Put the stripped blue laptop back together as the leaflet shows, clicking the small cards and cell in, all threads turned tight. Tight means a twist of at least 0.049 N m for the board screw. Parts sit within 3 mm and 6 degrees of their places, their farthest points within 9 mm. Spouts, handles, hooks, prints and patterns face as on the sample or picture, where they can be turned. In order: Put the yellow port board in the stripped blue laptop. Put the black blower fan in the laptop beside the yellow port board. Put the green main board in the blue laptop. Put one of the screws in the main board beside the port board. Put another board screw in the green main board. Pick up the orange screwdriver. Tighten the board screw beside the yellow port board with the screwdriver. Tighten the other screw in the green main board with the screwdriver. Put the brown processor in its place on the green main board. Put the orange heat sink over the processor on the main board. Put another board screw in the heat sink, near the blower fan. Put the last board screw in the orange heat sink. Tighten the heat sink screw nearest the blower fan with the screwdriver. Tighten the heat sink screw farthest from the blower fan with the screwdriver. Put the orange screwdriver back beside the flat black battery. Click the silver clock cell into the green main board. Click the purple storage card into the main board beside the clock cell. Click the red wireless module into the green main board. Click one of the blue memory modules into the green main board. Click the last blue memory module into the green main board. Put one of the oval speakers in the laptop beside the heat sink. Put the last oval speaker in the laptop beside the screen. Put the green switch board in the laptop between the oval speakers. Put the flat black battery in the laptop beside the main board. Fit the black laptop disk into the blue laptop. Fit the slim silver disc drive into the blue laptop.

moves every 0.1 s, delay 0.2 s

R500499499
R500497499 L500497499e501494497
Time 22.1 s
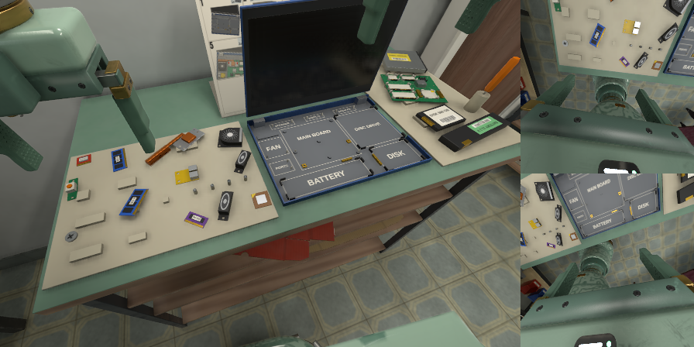C553 R545528314501600500598499521110e608501289 L457550289500600501598500522110e393500254 E488553

R500490498e500488495 L500489498e503483492
R501481497501500500500e500478491 L501481497501500500500e505473489
R501475497e499470488 L501475497e506469488
R500472498e497466486 L500472498e507468488
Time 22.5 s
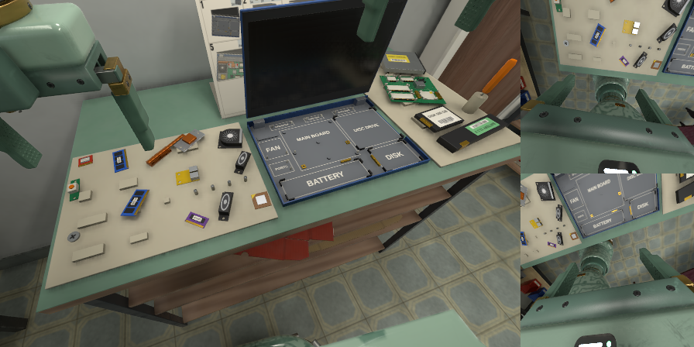C553 R545528315501600500598499521110e608501289 L456549289500600501597500522110e394499253 E488553

R499476500e497468488 L500476500e506472491
R499479500e497469488 L500479501e505475493
R499480500e497468486 L500480501e504477494
R499481500499500500500e495465484 L499481500e504478494
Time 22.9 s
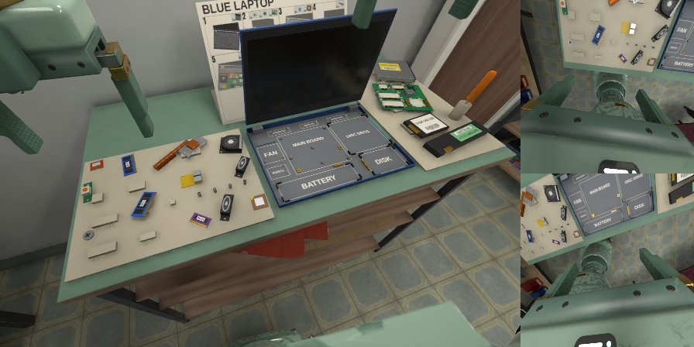C553 R544527319501600501598499521110e606497288 L456548293500600501598499522110e395495253 E488553

R499485500e495464483 L499484500e504479496
R499491501e497471486 L500491501e503484498
R500497501e499485492 L500498500499500500500e502492500
R500500501500500501500e500496497 L500501500
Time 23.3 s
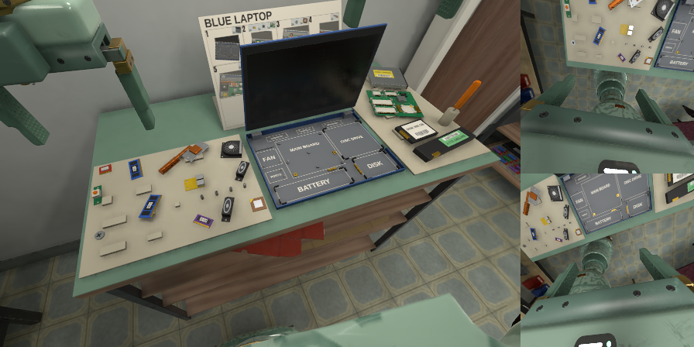C553 R543527322501600500598499521110e603489285 L455548297500600501598500522110e396493254 E488553

R500500501
hold
hold
B501497501
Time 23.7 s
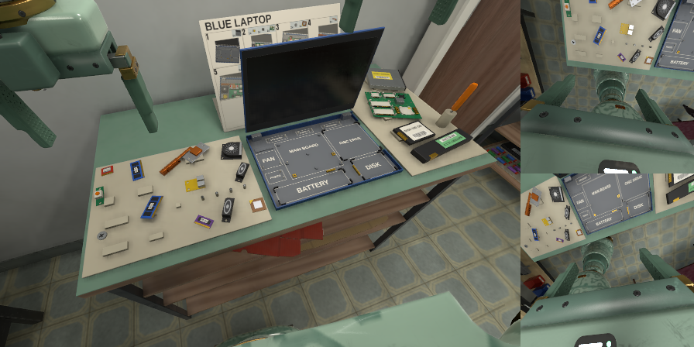C553 R543529324500600500598500521110e602488284 L454551298500600500598500522110e397494255 E488553

B503490502
B507479505
B510468507
B513458509
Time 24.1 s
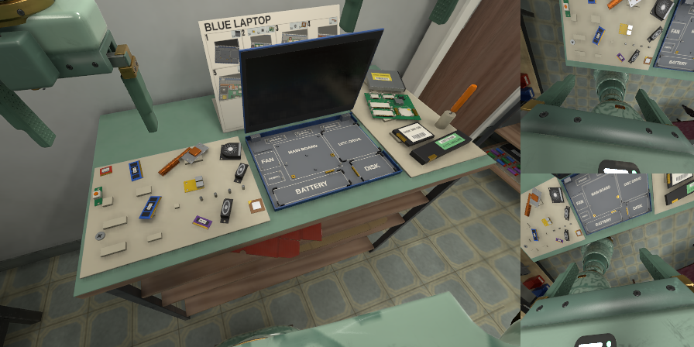C553 R543529324501600501598499521110e602488283 L455550298501600500598499522110e396494255 E488553

B516450511
B519444513
B520440513
B520438514
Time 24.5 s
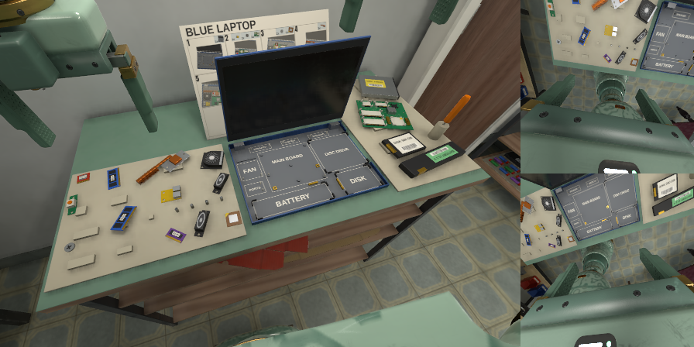C553 R543529324500600501598499521110e600488282 L455550298500600500598500522110e394494254 E488553

B520438514
B520440513
B518445512
B515452511
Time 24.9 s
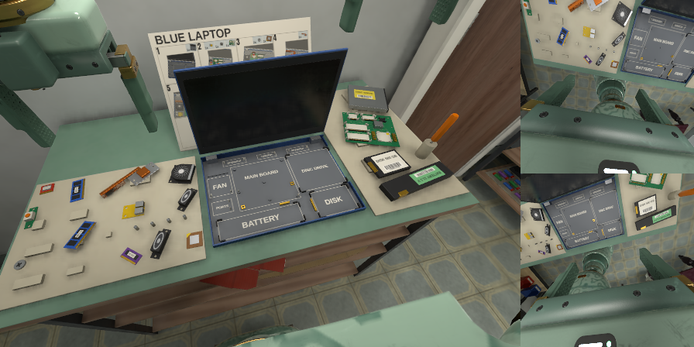C553 R543529324500600501598500521110e599488282 L454550298500600500598500522110e394494254 E488553

B513460509
B510469507
B506480504
hold
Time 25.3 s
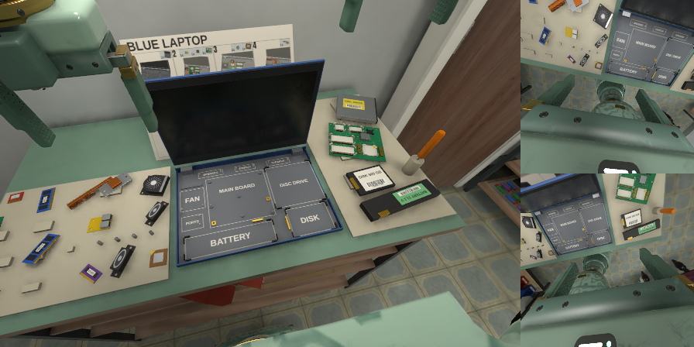C553 R543529324500600500598500521110e601488282 L454550298500600500598500522110e395493254 E488553

L498499498
hold
hold
hold
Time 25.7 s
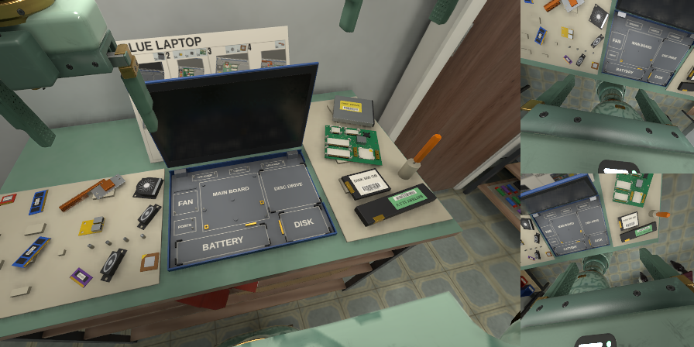C553 R543529324500600500598500521110e603488284 L455550298500600500598500522110e397493255 E488553

hold
hold
hold
E506497
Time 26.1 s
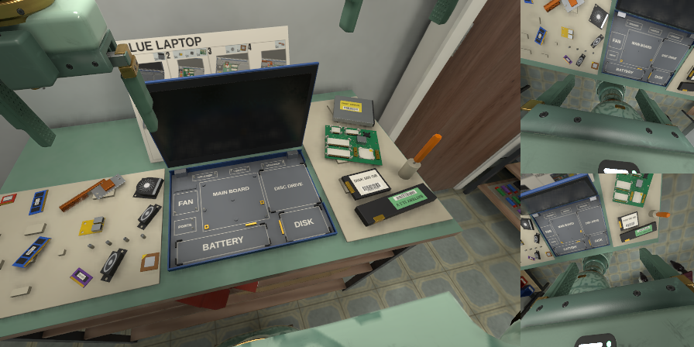C553 R543529324500600500598500521110e602488284 L455550298500600500598500522110e396493255 E488553

E524489
E543480
E548477
E535483
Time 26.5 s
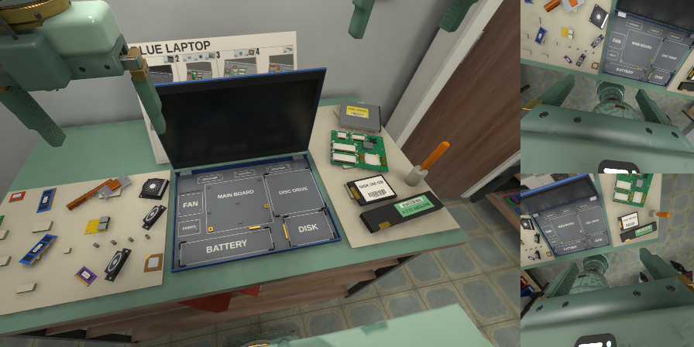C552 R545529323500600500598500518110e604488281 L457551299500600500598500519110e397494258 E489552

hold
hold
hold
hold
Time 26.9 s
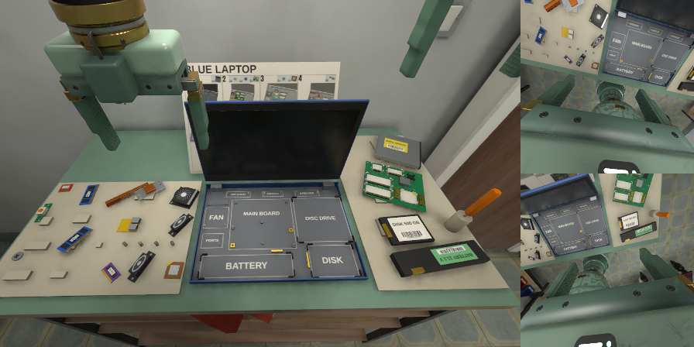C547 R561531313500600500600500501110e611490262 L469552305500600500600500503110e404496274 E499547

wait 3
R499500499
R497500499500501502500
R495500499500502504500e502501499
R492501499500504506500e502500498
R489501498500505508500e503501498
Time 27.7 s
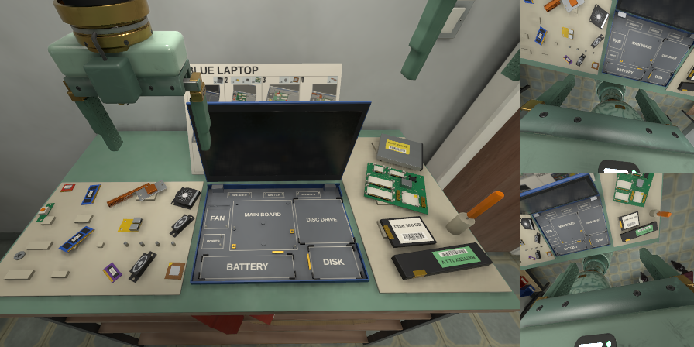C547 R561531313499600500600501501110e612490262 L470552305500600500600500502110e404496275 E499547

R486500498500506510500e504502497
R483499498499507512500e504503497
R479497497498509514500e505503497
R476495497497512517500e506504496
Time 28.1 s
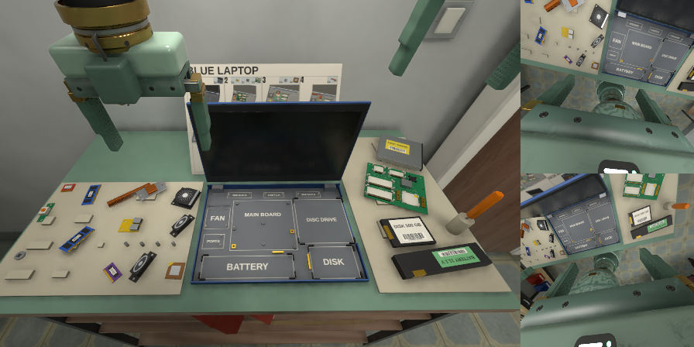C547 R556532313488599501599512493110e613491261 L470553305500600500600500502110e404496275 E499547

R473492497496514520500e507504495
R471488497494515522500e508505495
R469483497492517524500e509506495
R468478499489520527500e509507495
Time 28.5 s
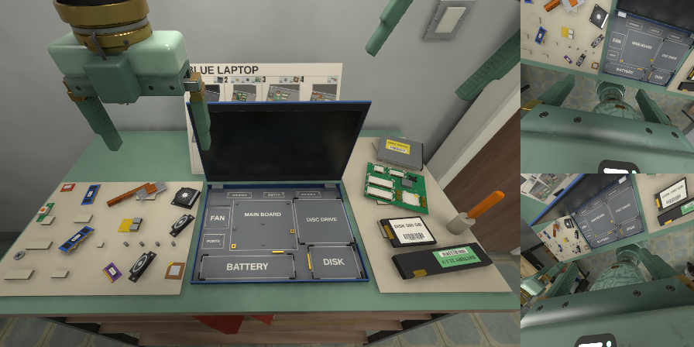C547 R547531312468595501592532479110e615492259 L470552305500600500600500502110e404496274 E499547

R469473501485523529500e510507494
R471467503482525531500e510507493
R475461506478526533500e510508493
R480456511474527535500e510509493
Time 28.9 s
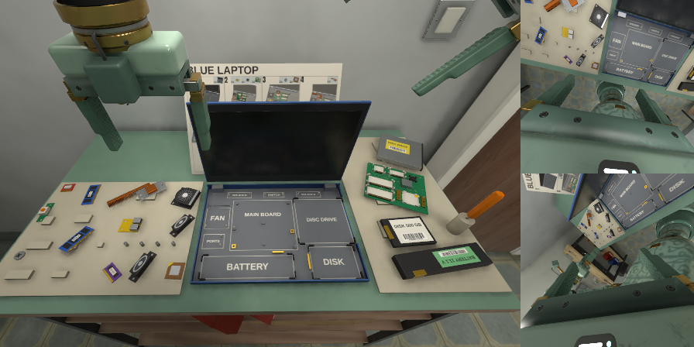C547 R532522312432573503560558445110e619494257 L470552305500600500600500502110e404496274 E499547

R489453517470527537500e511510493
R498453522466527538500e511511493
R508455528462527539500e511511493
R518460533459527541500e511511492
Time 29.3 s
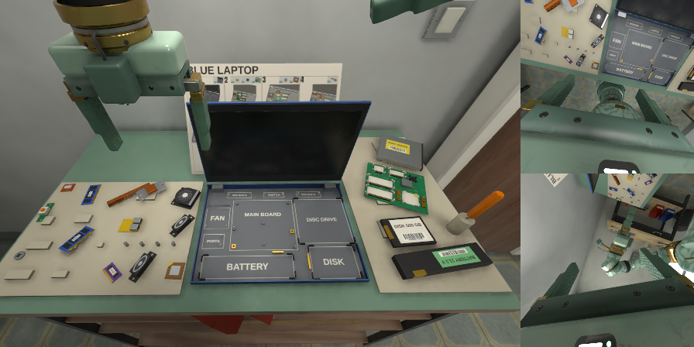C547 R523504316407534516502546411110e623497254 L470552305500600500600500502110e404496274 E499547

R528468538457527542500
R536479539457526541500
R541489539458525540500
R544499536459524538500
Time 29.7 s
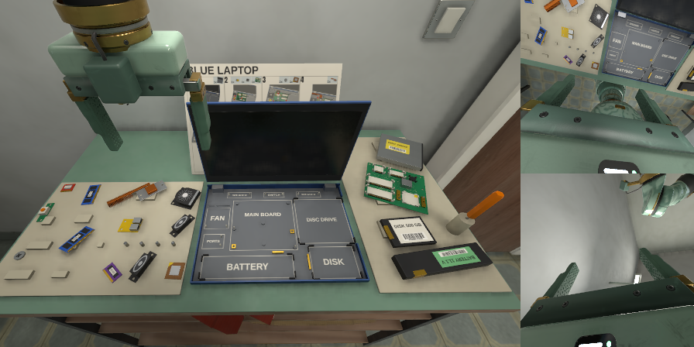C547 R530487331411496546456476414110e627502251 L470552305500600500600500502110e404496275 E499547

R544509532461524535500e505506495
R542518525464524531500e504506498
R538526518465523525500e502502498
R534530510467522520500e501500498
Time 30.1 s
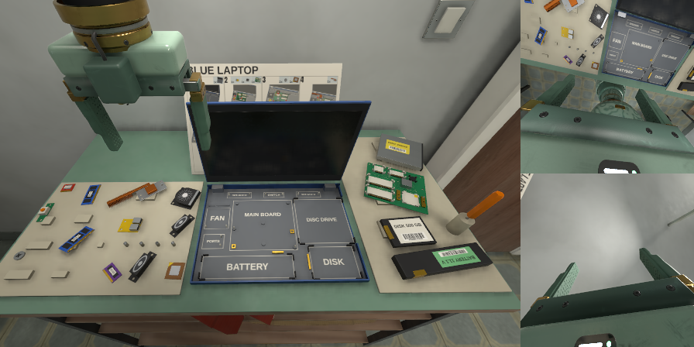C547 R549485346440491579466413465110e629504248 L470552305500600500600500502110e404496275 E499547

R530536501467520516500e500499499
R528541494467519512500e500499498
R529545487467517507500e500500499
R528548479467515503500e502502498
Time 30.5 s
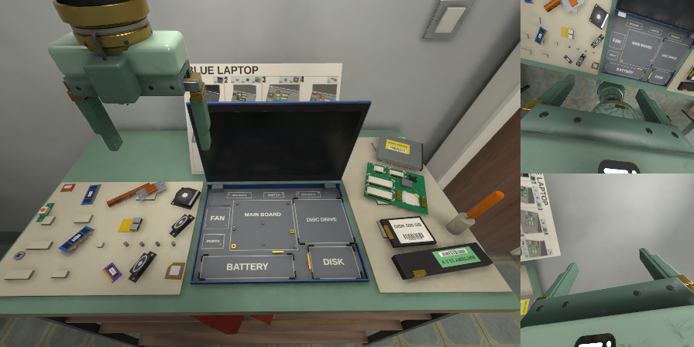C547 R564499351467520592495402519110e630505248 L470552305500600500600500502110e404496275 E499547

R527548473468513501500e502503498
R527547468468510498500e503504498
R527543465470507497500e504506497
R525538464472504496500e504507498
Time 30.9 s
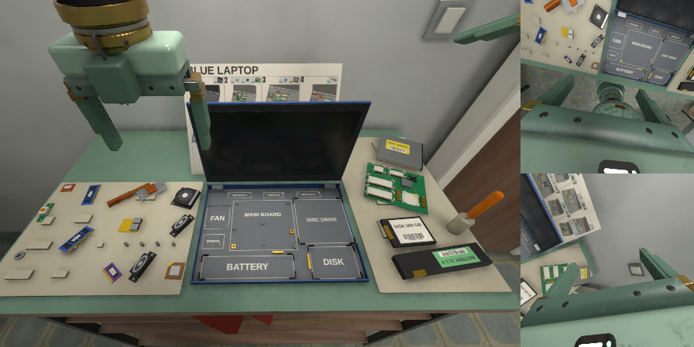C547 R576519343485560579512422562110e631506247 L470552305500600500600500502110e404496275 E499547

R523533464474502495500e503507499
R521528465476500495500e503506499
R519522467479498495500e503506498
R518518469481496496500e503506498
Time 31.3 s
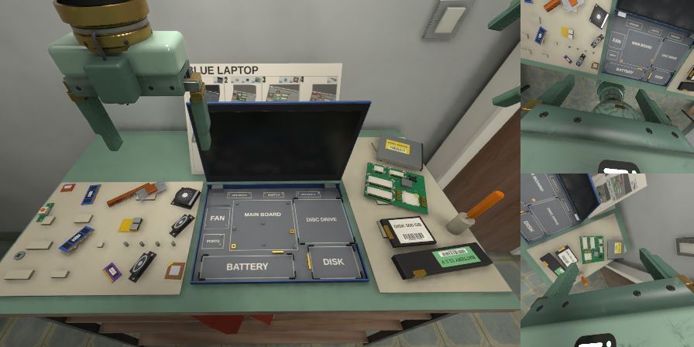C547 R586534329493585552515449585110e633510245 L470552305500600500600500502110e404496275 E499547

R516515472483495496500e503506498
R513512476485495497500e502504499
R511509479487495497500e502504499
R510506482489496498500e502505500
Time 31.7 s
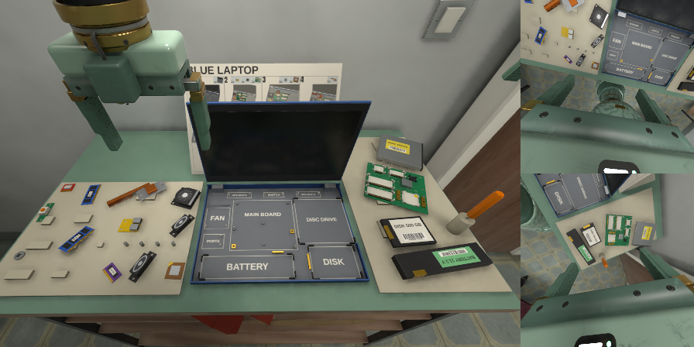C547 R595544314497598522508479597110e635513244 L470552305500600500600500502110e404496274 E499547

R509505486491496498500
R507504489494496499500
R505502492496497499500
R503501494497498499500
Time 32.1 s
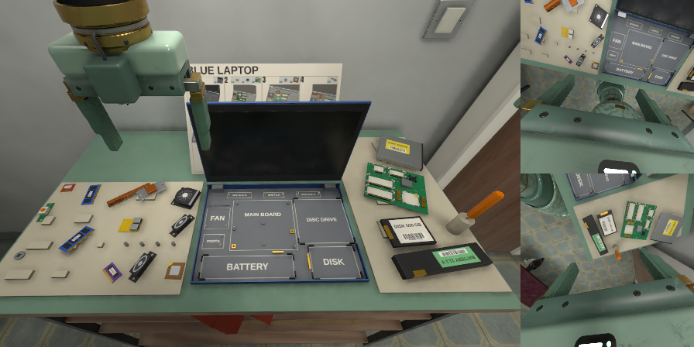C547 R599548306499600505501495600110e636515244 L470552305500600500600500502110e404496275 E499547

hold
R500500499499500500500
hold
hold
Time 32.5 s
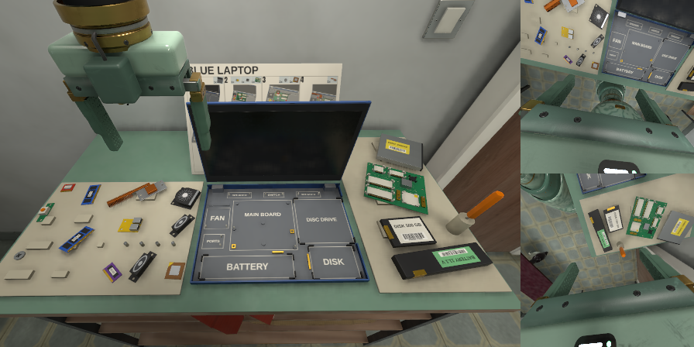C547 R601549304500600500498500600110e636516243 L470552305500600500600500502110e404496275 E499547

L492504499
L481509498
L465517497
L453523496
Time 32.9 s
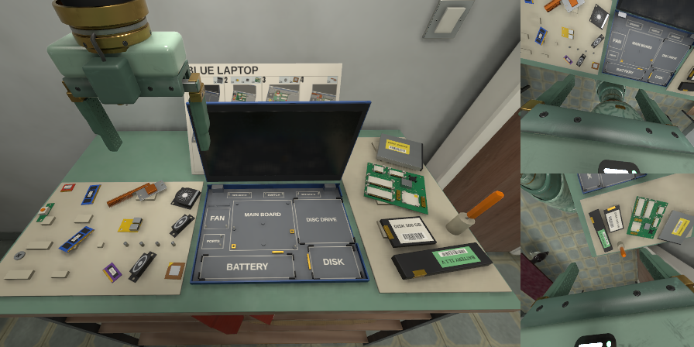C547 R601549304500600500498500600110e636516243 L468553305500600500600500502110e403496274 E499547

L446526496
L443527496
L442528495
L443528495
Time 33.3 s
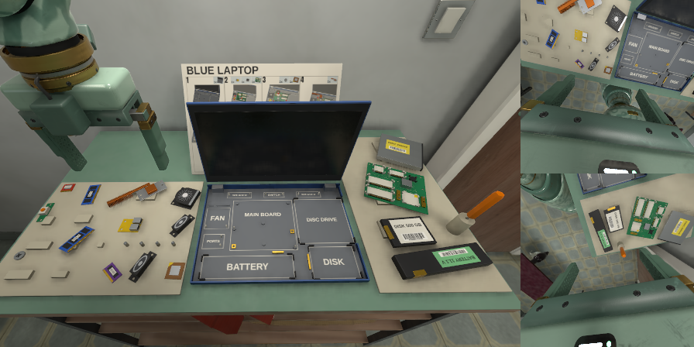C547 R601549304500600500498500600110e636516243 L450562304501600500600499502110e388506267 E499547

L445528496
L448526496
L460519497
L474512498
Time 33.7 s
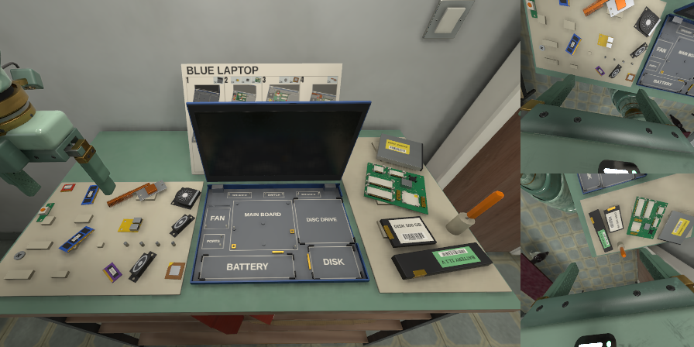C547 R601549304500600500498500600110e636516243 L426575302501600500600499502110e373522252 E499547

L488505499
L496501500
hold
hold
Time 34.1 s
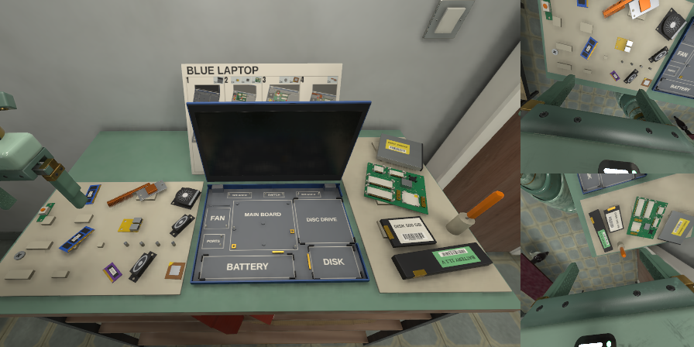C547 R601549304500600500498500600110e636516243 L413581301501600500600499502110e368530244 E499547

L503508503500495500460
L507518507500488500460
L510528512500477500460
L512535515500466500464
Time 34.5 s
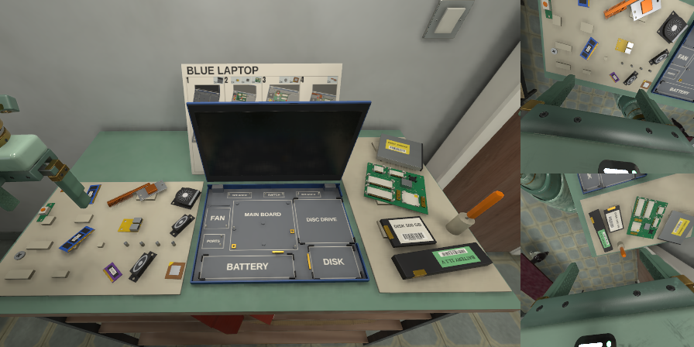C547 R601549304500600500498500600110e636516244 L414583302500600500600500508096e369530245 E499547

L512535514500458500500
L512531512501454500500
L511529511501452500500
L511528512501452500500
